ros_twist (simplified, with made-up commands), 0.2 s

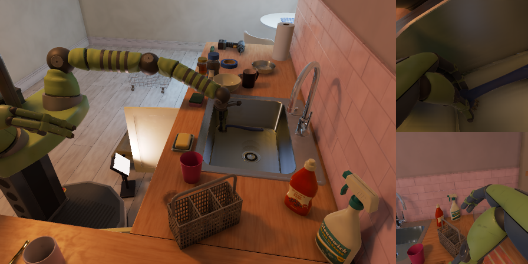R 553 -351 534, 48 57 -67, 88 -25 41, 118, tips 15 -28 141, 23 110 144, 6 110 144. L 794 460 45, 9 -10 -99, 31 -94 12, 39, tips 14 -17 147, 23 -69 144, 6 -72 144. Camera 1008 -733 903, -23 77 -60, 96 29 0

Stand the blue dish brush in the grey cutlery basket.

right_twist: {linear: {x: 0.000, y: 0.000, z: 0.000}, angular: {x: 0.00, y: 0.00, z: 0.00}}
right_gripper: {position: 0.118}
right_thumb: {thumb_x: 0.000, thumb_y: 0.000, thumb_z: 0.000}
right_index: {index_x: 0.000, index_y: 0.000, index_z: 0.000}
right_middle: {middle_x: 0.000, middle_y: 0.000, middle_z: 0.000}
left_twist: {linear: {x: 0.013, y: -0.075, z: 0.165}, angular: {x: 0.27, y: 0.11, z: -0.31}}
left_gripper: {position: 0.024}
left_thumb: {thumb_x: 0.000, thumb_y: 0.000, thumb_z: 0.000}
left_index: {index_x: 0.000, index_y: 0.000, index_z: 0.000}
left_middle: {middle_x: 0.000, middle_y: 0.000, middle_z: 0.000}
